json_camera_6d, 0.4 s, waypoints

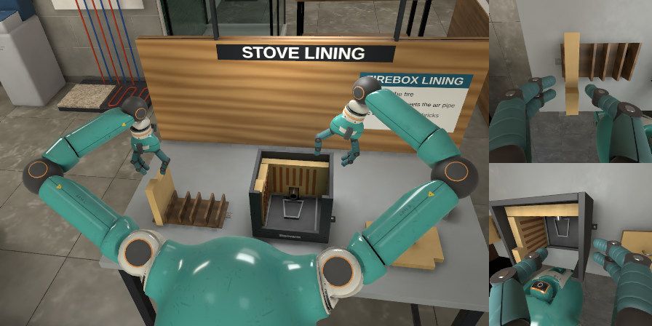R 258 -23 1161, -23 69 68, 96 28 4, 68, tips 0 -43 145, 12 42 146, -12 41 146. L -295 22 1271, 7 75 66, 97 10 -22, 43, tips 0 31 145, 12 -30 146, -12 -30 146. Base. Camera 1038, -7 -75 -66
{"right": {"position": [0.258, -0.023, 1.161], "rotation": [0.159, -0.665, 0.729, 0.960, 0.278, 0.044], "gripper": 0.068, "thumb": [0.000, -0.043, 0.145], "index": [0.012, 0.042, 0.146], "middle": [-0.012, 0.041, 0.146]}, "left": {"position": [-0.295, 0.022, 1.271], "rotation": [0.229, -0.658, 0.717, 0.971, 0.098, -0.220], "gripper": 0.043, "thumb": [0.000, 0.031, 0.145], "index": [0.012, -0.030, 0.146], "middle": [-0.012, -0.030, 0.146]}, "base": [0.000, 0.000, 0.000]}

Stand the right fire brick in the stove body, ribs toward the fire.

{"right": {"position": [0.421, -0.036, 1.156], "rotation": [0.168, -0.658, 0.734, 0.984, 0.068, -0.164], "gripper": 0.068, "thumb": [0.000, -0.043, 0.145], "index": [0.012, 0.042, 0.146], "middle": [-0.012, 0.042, 0.146]}, "left": {"position": [-0.293, 0.022, 1.273], "rotation": [0.160, -0.663, 0.731, 0.984, 0.052, -0.169], "gripper": 0.044, "thumb": [0.000, 0.031, 0.145], "index": [0.012, -0.030, 0.146], "middle": [-0.012, -0.030, 0.146]}, "base": [0.000, 0.000, 0.000]}
